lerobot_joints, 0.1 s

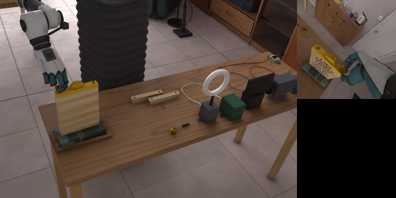R joints 3 71 88 71 -56 -1, 448 -587 271, -1 0 -100, 100 -2 -1, 30, tips 15 25 125, 24 69 126, 6 69 125, -10 40 66, -21 39 59. Torso joints 445. Base. Camera 1296 -976 968, -55 54 -63, 65 75 8
{"j1.pos": 3.1, "j2.pos": 70.5, "j3.pos": 87.8, "j4.pos": 70.8, "j5.pos": -55.9, "j6.pos": -1.3, "grip.pos": 31, "thumb_x.pos": 15.1, "thumb_y.pos": 24.6, "thumb_z.pos": 124.8, "index_x.pos": 23.9, "index_y.pos": 69.2, "index_z.pos": 125.8, "middle_x.pos": 6.1, "middle_y.pos": 69.4, "middle_z.pos": 125.3, "ring_x.pos": -9.6, "ring_y.pos": 39.8, "ring_z.pos": 66.1, "little_x.pos": -21.1, "little_y.pos": 38.6, "little_z.pos": 59.4, "t1.pos": 444.5, "forward.pos": 0.0, "left.pos": 0.0, "turn_left.pos": 0.0}

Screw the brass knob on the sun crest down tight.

{"j1.pos": 13.9, "j2.pos": 66.4, "j3.pos": 78.0, "j4.pos": 82.0, "j5.pos": -66.3, "j6.pos": -31.2, "grip.pos": 31, "thumb_x.pos": 14.9, "thumb_y.pos": 24.4, "thumb_z.pos": 124.8, "index_x.pos": 23.9, "index_y.pos": 69.1, "index_z.pos": 125.8, "middle_x.pos": 6.1, "middle_y.pos": 69.3, "middle_z.pos": 125.3, "ring_x.pos": -9.6, "ring_y.pos": 39.8, "ring_z.pos": 66.2, "little_x.pos": -20.9, "little_y.pos": 38.7, "little_z.pos": 59.4, "t1.pos": 444.5, "forward.pos": 0.0, "left.pos": 0.0, "turn_left.pos": 0.0}
